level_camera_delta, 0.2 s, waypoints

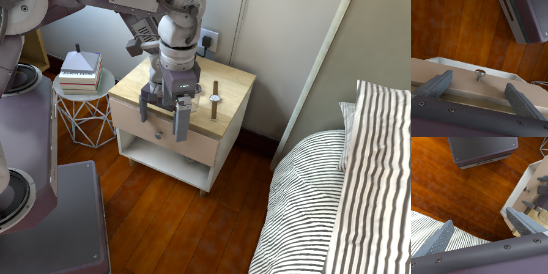R -17 466 508, 0 100 0, -31 0 95, 110. L -71 728 752, 0 100 0, -92 0 39, 110. Camera 841, 9 71 70, 99 -12 0

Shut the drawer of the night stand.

R500500500 L498499492500500499500
